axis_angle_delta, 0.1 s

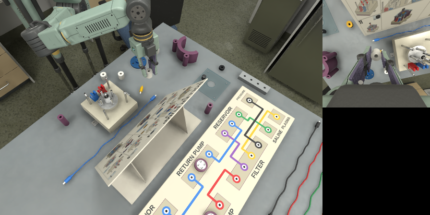R 753 -40 168, 16 -4 -99, -26 -97 0, 26. Base. Camera 1098 -390 783, -29 37 -88, 75 66 3

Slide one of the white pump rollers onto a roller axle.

position: -1.4 -5.2 1.3; rotation: 0.23 0.03 0.97 0.4; gripper: 0.0
base: 0.0 0.0 0.0
